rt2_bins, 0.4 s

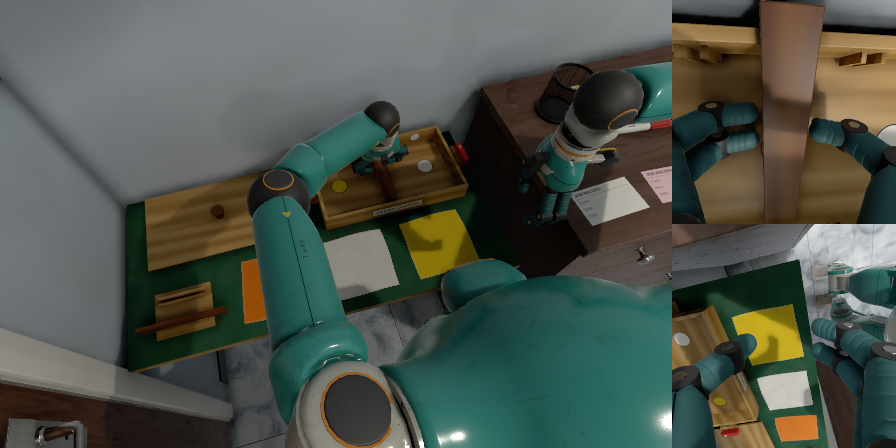R 290 -173 219, 0 0 -100, -98 17 0, 45, tips 0 -32 145, 12 31 146, -12 31 146. L 586 -8 17, 25 -13 -96, -4 -99 13, 37, tips 0 28 129, 12 -27 131, -12 -26 130. Base. Camera 20 238 814, 47 -11 -87, -27 -96 -3

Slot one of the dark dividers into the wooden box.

0 128 128 128 128 128 128 162 128 128 128 128 128 128 128 128 128 128 115 129 127 129 128 180 128 128 128 128 128 128 128 128 128 128 128 128
